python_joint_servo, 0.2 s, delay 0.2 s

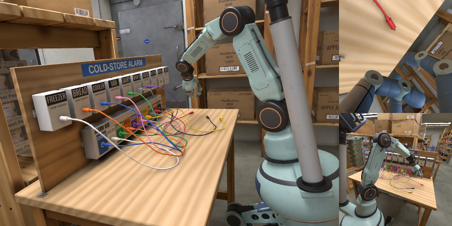R joints 29 6 104 -34 46 82, 393 -345 116, 1 -58 -82, 3 -82 58, 33, tips 0 28 102, 19 11 147, -20 11 146. Torso joints 81. Base. Camera 43 893 371, 37 -89 -26, -93 -36 -8
arm.servo_j([0.507, 0.099, 1.818, -0.602, 0.803, 1.438])
arm.gripper.move(0.033)
arm.move_thumb(0.000, 0.028, 0.102)
arm.move_index(0.019, 0.011, 0.147)
arm.move_middle(-0.020, 0.011, 0.146)
torso.move(0.081)
base.move(0.000, 0.000, 0.000)

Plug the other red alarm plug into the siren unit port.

arm.servo_j([0.490, 0.284, 1.634, -0.614, 0.967, 1.681])
